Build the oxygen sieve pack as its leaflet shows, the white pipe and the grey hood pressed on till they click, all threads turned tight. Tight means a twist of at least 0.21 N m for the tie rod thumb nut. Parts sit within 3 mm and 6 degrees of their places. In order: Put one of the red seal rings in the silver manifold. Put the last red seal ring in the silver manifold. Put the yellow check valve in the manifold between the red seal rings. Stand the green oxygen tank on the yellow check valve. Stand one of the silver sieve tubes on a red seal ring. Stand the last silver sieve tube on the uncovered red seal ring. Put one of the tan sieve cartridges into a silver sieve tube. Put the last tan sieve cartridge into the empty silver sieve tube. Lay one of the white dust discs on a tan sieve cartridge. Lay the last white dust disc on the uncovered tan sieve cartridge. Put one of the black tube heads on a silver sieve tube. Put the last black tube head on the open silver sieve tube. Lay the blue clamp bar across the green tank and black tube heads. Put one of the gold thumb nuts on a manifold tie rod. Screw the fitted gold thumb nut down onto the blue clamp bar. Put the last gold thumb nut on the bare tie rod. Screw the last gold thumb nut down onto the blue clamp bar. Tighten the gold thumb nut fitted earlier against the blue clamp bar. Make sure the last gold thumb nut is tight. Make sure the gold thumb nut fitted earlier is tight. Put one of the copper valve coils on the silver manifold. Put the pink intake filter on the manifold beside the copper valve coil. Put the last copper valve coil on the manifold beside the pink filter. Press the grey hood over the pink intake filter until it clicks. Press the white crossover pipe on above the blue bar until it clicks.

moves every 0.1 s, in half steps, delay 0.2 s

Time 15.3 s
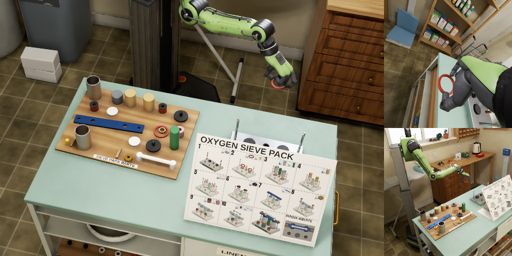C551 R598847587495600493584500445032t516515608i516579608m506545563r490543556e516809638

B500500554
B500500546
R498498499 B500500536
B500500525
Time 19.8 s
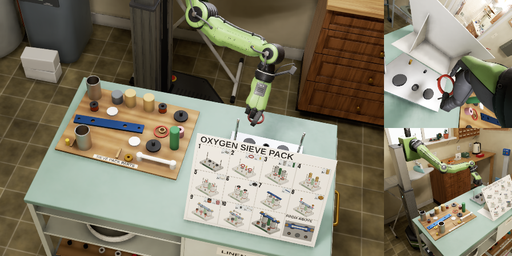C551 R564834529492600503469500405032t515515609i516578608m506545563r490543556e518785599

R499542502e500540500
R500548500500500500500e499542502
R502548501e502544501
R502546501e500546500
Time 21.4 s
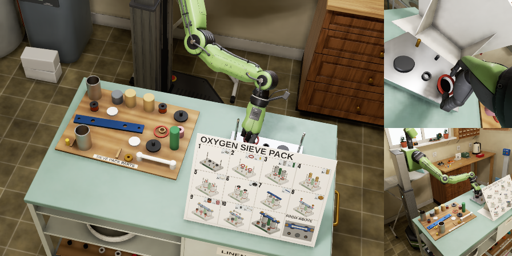C551 R564863529492600503469500405032t515515609i516578608m506545563r490543556e518815599

R498504499498502499500
R496506499
R494510498497502497500
R496512499497502497500
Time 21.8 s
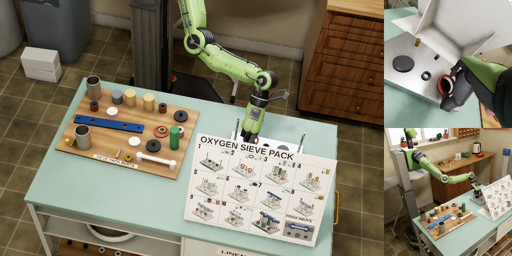C551 R564864529492600502468500405032t515515609i516578608m506545563r490543556e517815599

R498516499
R497520501498496499500
R499520502500494500500
R500516500500494500500
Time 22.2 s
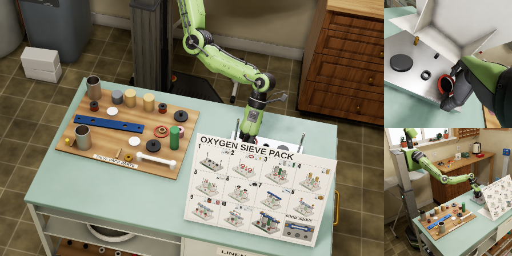C551 R563867528494600501468499405032t515515609i516578608m506545563r490543556e516816600

R502508501
hold
Rt502506499
R500502500
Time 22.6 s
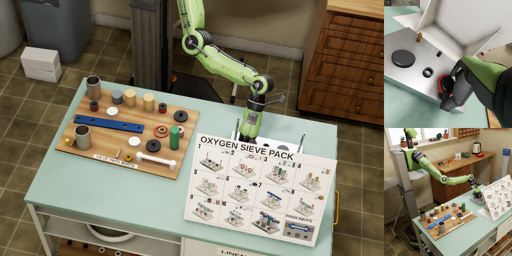C551 R563869529494600500471499404032t515515608i516578608m506545563r490543556e516817600

Rt501504499i500496499
Rt500501500i500499500
Rt499499501i500501501
Rt499498502i499502503
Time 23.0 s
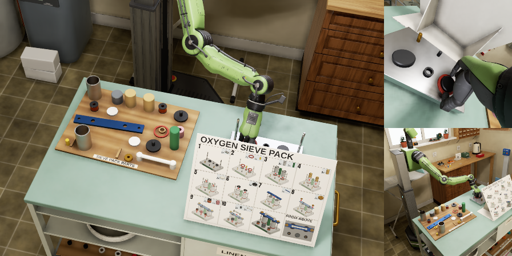C551 R563869529494600501471499404032t515515608i516578608m506545563r490543556e516817600

Rt499498502
Rt500498503i500501502
R498496499500502500500t500499502i500500501
R500472500500508500500
R500444500500516500500i500500501m500500502r500499501
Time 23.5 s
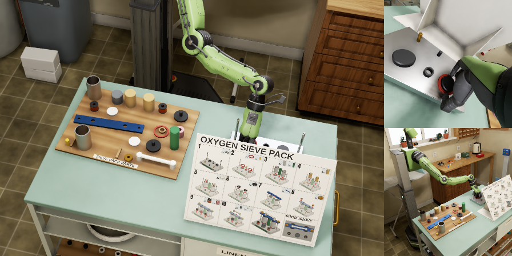C551 R563869528494600500471499404035t514513611i515581611m506545563r490543556e516817600

R503418503499524497500m500499505r500499505
R503408508500530496500m500498507r500499505
R504418510497532490500t501500499m500499507r500499506
R504440510496534488500i500501500m500500505r500499505
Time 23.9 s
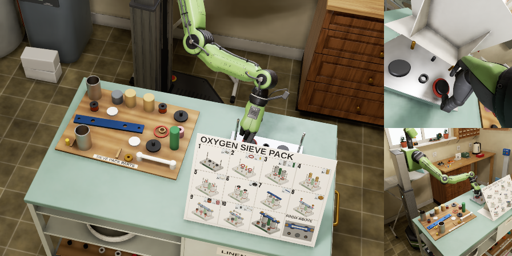C551 R564857529496600501458499409035t514513612i515581612m506544567r490541559e518813597

R503456510496536488500m500500504r500499504
R501460507494536487500m500500502
R503462510493534486500
R504464512491532486500
